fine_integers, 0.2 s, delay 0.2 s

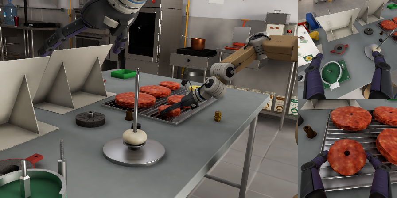R 512 -477 876, 73 -36 -58, -44 -90 0, 90, tips 0 -55 146, 0 52 147. L 600 227 1198, 62 -49 -61, -62 -78 0, 126, tips 0 75 146, 0 -74 147. Base. Camera 371 744 1267, 19 -94 -27, -98 -21 6
51243,-47723,87565,25500,-5909,13228,8989,0,-5464,14643,0,5186,14697,60007,22675,119806,24361,-8559,12082,12610,0,7456,14602,0,-7404,14656,0,0,0

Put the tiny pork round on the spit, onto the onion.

51237,-47746,87842,25501,-5907,13227,7297,0,-1860,14164,0,119,13495,59999,22660,119813,24359,-8557,12082,12610,0,7456,14602,0,-7404,14656,-1,-1,0
